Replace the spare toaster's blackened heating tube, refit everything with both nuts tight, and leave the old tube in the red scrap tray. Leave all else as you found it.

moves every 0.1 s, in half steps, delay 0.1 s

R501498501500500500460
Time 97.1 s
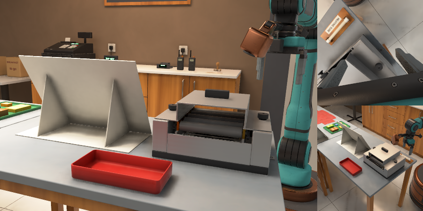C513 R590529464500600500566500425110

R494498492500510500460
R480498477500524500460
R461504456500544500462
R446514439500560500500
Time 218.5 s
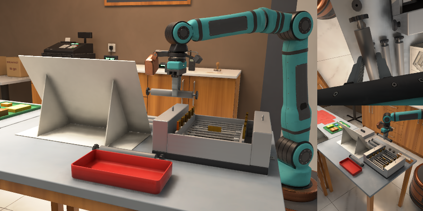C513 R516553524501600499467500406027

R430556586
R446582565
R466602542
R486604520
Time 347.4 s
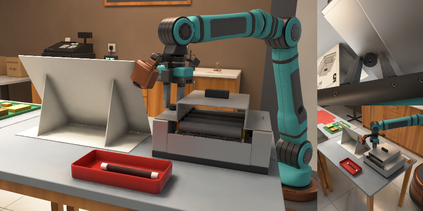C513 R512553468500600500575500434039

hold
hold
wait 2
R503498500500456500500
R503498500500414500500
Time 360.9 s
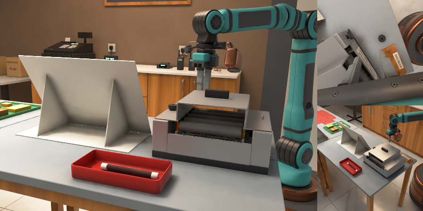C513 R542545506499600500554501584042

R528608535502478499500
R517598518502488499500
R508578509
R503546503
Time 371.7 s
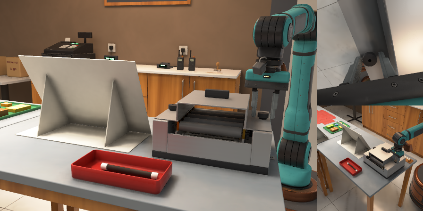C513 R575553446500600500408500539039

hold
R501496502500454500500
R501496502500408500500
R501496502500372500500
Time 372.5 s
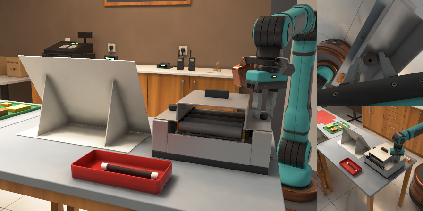C513 R575553446500600500415500447039

R502498501500366500500
R501498502500366500500
R501496502498366501500
R501496502498366501500
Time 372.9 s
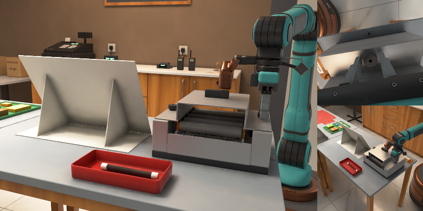C513 R575553446500600501482501402039

R500496504498366500500
R499498504500366500500
R501498503500366500500
R502498501500366500500
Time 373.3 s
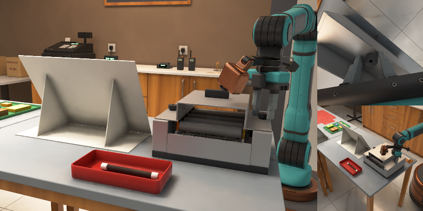C513 R575553446500600500561500421039

R501498501499366499500
R499498503499366498500
R499498503499368498500
R500496502500368500500
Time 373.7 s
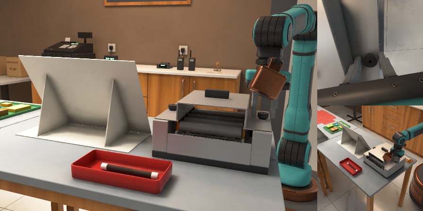C513 R575553446500600500600500492039

R500496502500366500500
R501496502500366500500
R501498503500366500500
R500498503500366500500
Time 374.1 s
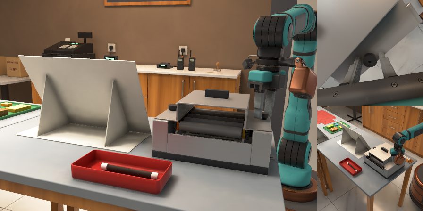C513 R575552446499600500573500568039

R500498503500366500500
R501498502501366497500
R501498502501374498500
R500498500502412500500
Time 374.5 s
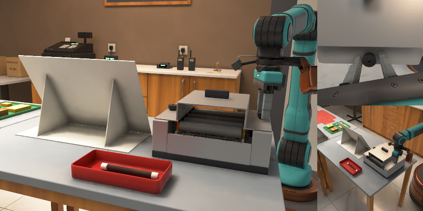C513 R575553446500600500498500600039

R500498502500458500500
hold
R501498503500500500461
hold
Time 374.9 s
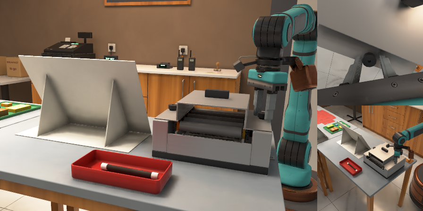C513 R575553446500600500470500595039

hold
hold
R499496504500508500500
R499496504500548500500
R499496504500592500500
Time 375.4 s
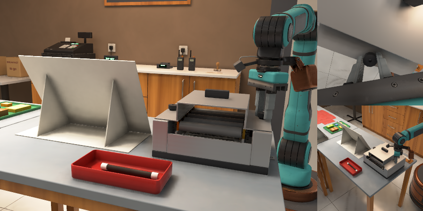C513 R575553446500600500471500596028

R499498504500624500500
R500498504500634500500
R499498504500636500500
R499498504500636500500
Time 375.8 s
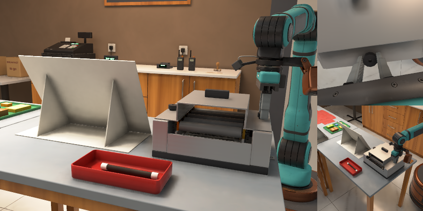C513 R575553446500600500524500597028

R499498506500634500500
R500498506500634500500
R501498506500636500500
R500498506500636500500
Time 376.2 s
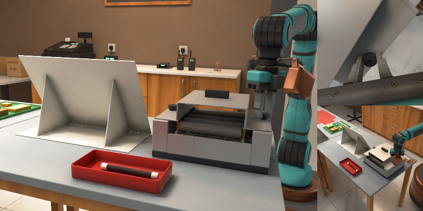C513 R575553446500600500592500539028

R501498506500636500500
R500498506500636500500
R499498506502636500500
R501498506502636499500
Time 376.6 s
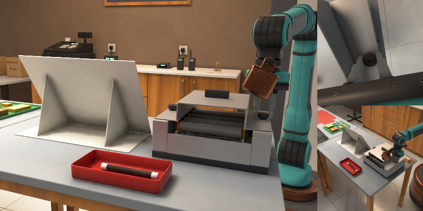C513 R575553446500600499590499457028

R501498504502636499500
R500498506500636500500
R502498505500634500500
R501498504500634500500
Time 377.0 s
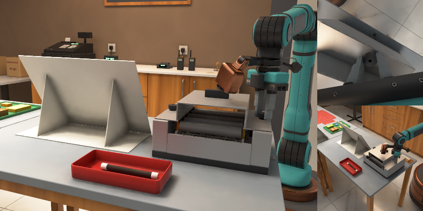C513 R575553446500600499529499404028

R501498506500636498500
R501498506500636498500
R501498504499636498500
R500498504502636499500
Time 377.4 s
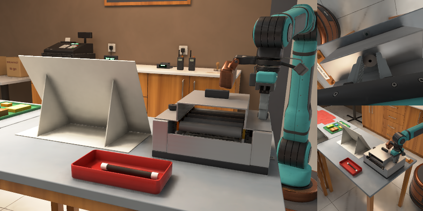C513 R575553446500600499449499414028

R501498504501636499500
R501498506501636498500
R500498504501634498500
R501498504500626498500
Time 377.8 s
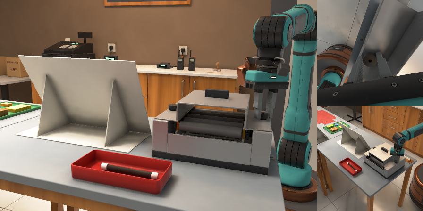C513 R575553446500600500402499481028

R500498504500588498500
R501498504500544498511
hold
hold
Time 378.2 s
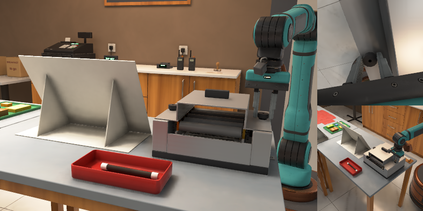C513 R575553446499600500407500537030

R501498502500500500500
hold
hold
R501498502500454500500
R501498502500408500500
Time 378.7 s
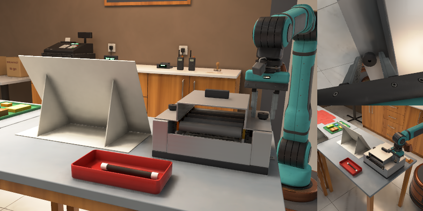C513 R575553446500600500408500539039

R501498502500372500500
R500496502500366500500
R500496502500366500500
R501496502500366500500
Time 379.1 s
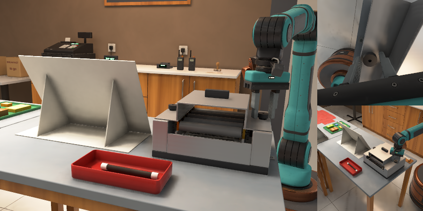C513 R575553446500600500403500476039

R501498503500366500500
R502498501499366502500
R501498502498366501500
R501496502498366501500
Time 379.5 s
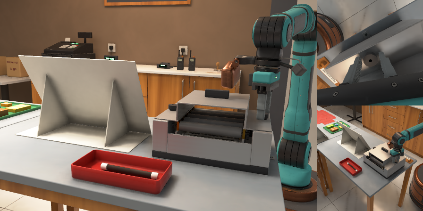C513 R575553446501600500453501412039

R501496504500366500500
R500498502500366500500
R500498502500366500500
R501498503498366499500
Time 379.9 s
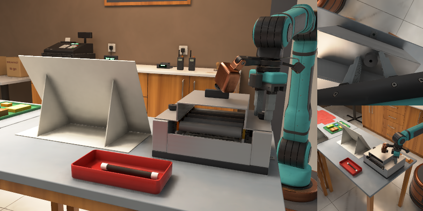C513 R575553446500600501534501406039

R501496503498366499500
R500496503499368499500
R499498503500368500500
R501498502498366501500
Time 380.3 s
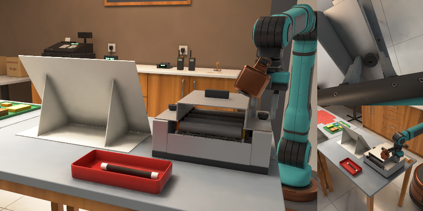C513 R575553446500600500592500462039

R502498502498366500500
R502496502500366500500
R500498502500366498500
R499498502501366498500
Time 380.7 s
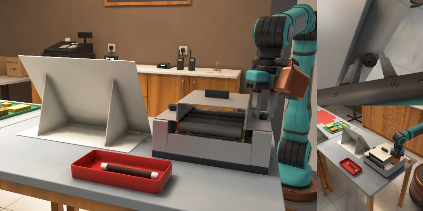C513 R575553446500600500594501533039

R499498502501366498500
R501498502500366500500
R501498502500366500500
R501498502500374500500
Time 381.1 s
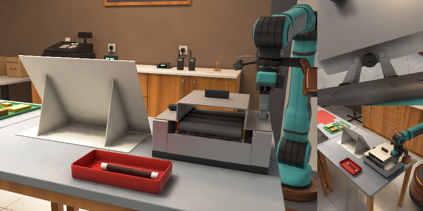C513 R575553446500600500529500596039

R500498502500414500500
R502498502500458500500
hold
R501496503500500500461
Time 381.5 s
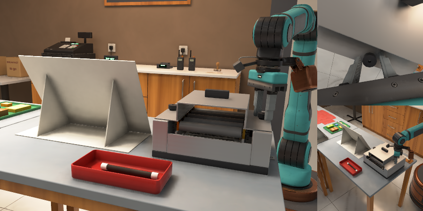C513 R575553446500600500472500596039

hold
hold
hold
R499498504500508500500
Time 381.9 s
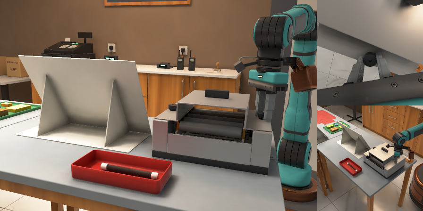C513 R575553446500600500470500595027

R499498504500546500500
R499498504500590500500
R499498504500624500500
R500498504500634500500
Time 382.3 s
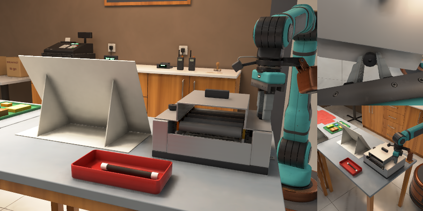C513 R575553446500600500503500600027

R499498504500636500500
R499498504500636500500
R499498506500636500500
R500498506500634500500
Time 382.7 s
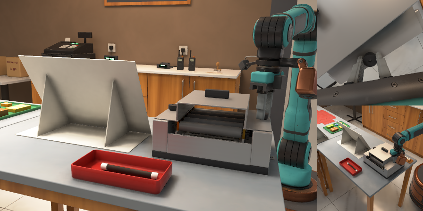C513 R575553446500600500576500565027

R498498506500634500500
R500498506500636500500
R501498506500636500500
R500498506500636500500
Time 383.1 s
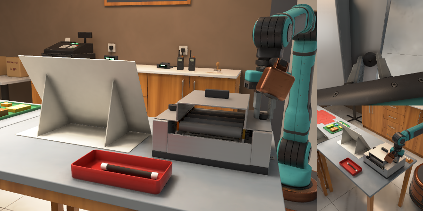C513 R575553446500600500599500487027

R501498506500636500500
R501498506500636500500
R502498506500636500500
R500498506500634500500
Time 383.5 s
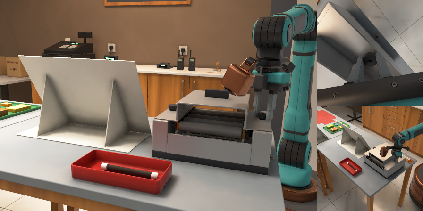C513 R575553446500600499557500418027

R502498505500634500500
R501498504501636498500
R502498504500636498500
R501498506500636498500
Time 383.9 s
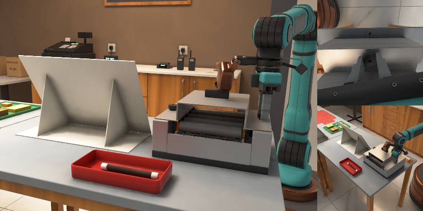C513 R575553446500600500488500401027

R501498504500634500500
R500498504500636500500
R501498504500636500500
R502498504500636500500
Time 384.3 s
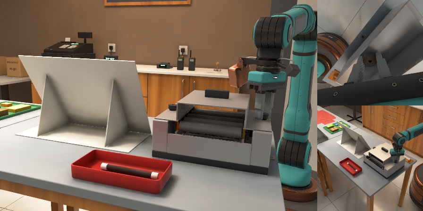C513 R575553446500600500413500451027

R500498504500634500500
R501498504498628500500
R500498504500588500500
R501498504500544500512
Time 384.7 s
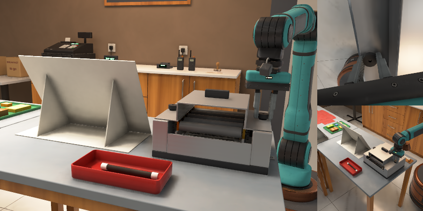C513 R575553446500600500404500530027

hold
hold
hold
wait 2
R501496502499458498500
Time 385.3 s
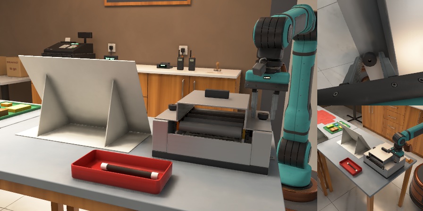C513 R575553446500600501408500539039

R501496502499414498500
R501498502500380500500
R500498502498374500500
R500498502500372500500
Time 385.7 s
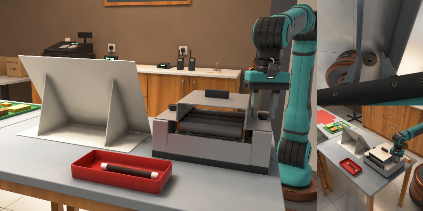C513 R575553446500600500401500489039

R500496502500374500500
R501498503499374502500
R502498501499374502500
R503496503499374501500
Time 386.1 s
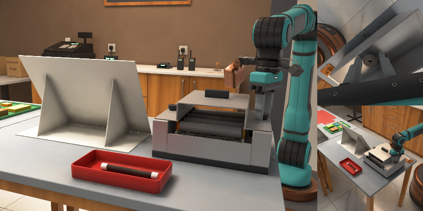C513 R575553446500600500437500422039

R501498502500374500500
R501498502500374500500
R500498502500374500500
R500496502498374500500
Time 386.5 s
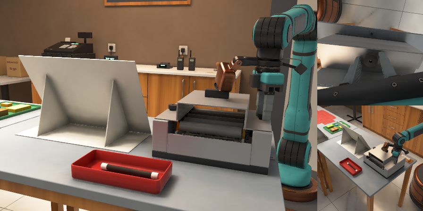C513 R575553446500600501511501401039

R500496502498374500500
R501496503498374499500
R501498503500374500500
R500498503500374500500
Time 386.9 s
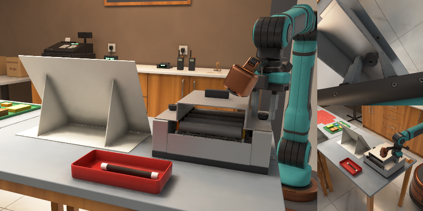C513 R575553446500600500578500438039

R499498503500374500500
R501498502500374500500
R500498502500374500500
R502498502498374498500
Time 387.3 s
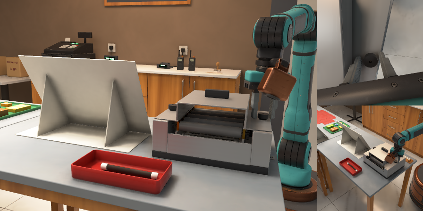C513 R575553446500600501599500511039

R502498502498374498500
R501496503501376498500
R501496503500382500500
R500498503500418500500
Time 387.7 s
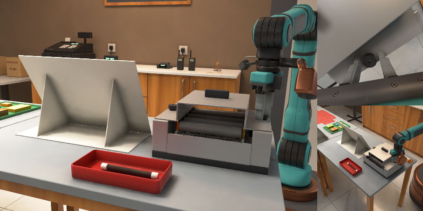C513 R575553446500600500563500578039

hold
R501498502500490500500
R500498500500500500461
hold
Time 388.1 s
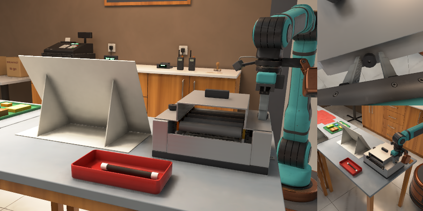C513 R575553446500600500539500592037

hold
hold
R502498504500508500500
R502498504500544500500
R502498504500586500500
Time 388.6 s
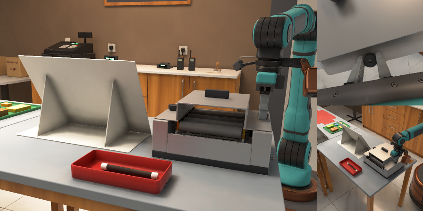C513 R575553446500600500540500592027

R502498504500616500500
R501498504500626500500
R502498504500626500500
R501498503500626500500
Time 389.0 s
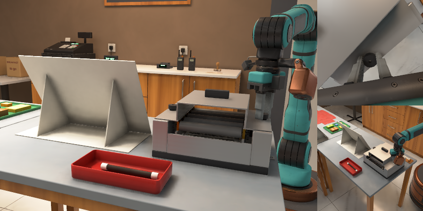C513 R575553446500600500585500553027

R500498504500626500500
R501498504500628500500
R500498504500628500500
R501498504500626500500
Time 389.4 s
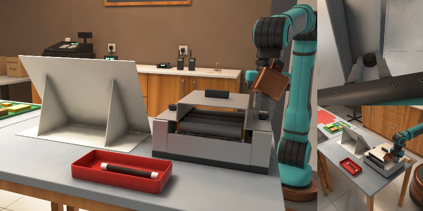C513 R575553446500600500597500478027

R500496504500626500500
R500496503500626500500
R499496504500626500500
R500496504500626500500
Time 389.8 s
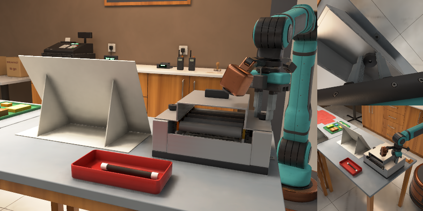C513 R575553446500600500553500415027

R499496504500626500500
R499496504500628500500
R500496504500628500500
R499496504500630500500
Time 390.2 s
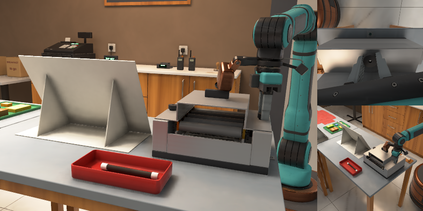C513 R575553446500600500480500402027

R500496504500630500500
R499496506500626500500
R501498504500588500500
hold
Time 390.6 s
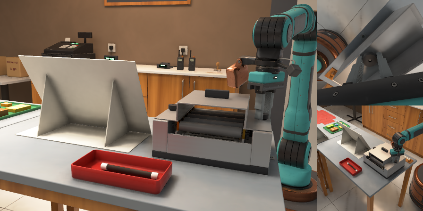C513 R575553446500600500417500444030

R501498503501512498500
hold
hold
R501498503500528500500
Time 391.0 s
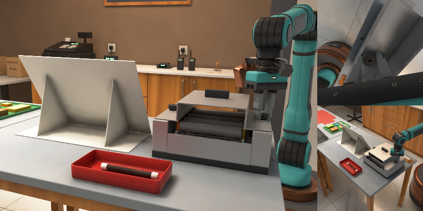C513 R575553446500600500408500461028

R501498503500550500500
R501498503500548500500
hold
hold
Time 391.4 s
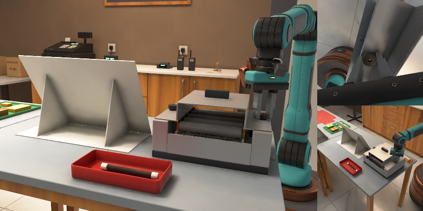C513 R575553446500600500402500480027

hold
R502498502500506500512
hold
hold
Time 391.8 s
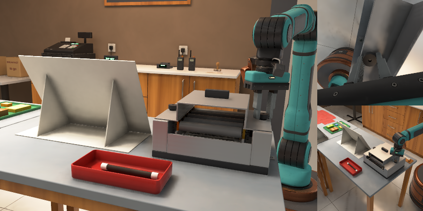C513 R575553446500600500401500483033

hold
hold
hold
R502470502
R505440507500500500521
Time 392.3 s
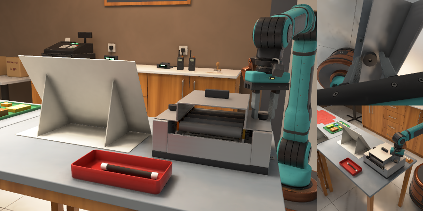C513 R575553446500600500401500485039

R516410525
R530398543
R538392556
R541394561
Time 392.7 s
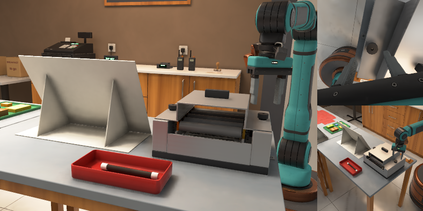C513 R577541449500600500401500485060

R538416554
R532438545
R520466527
R508484513
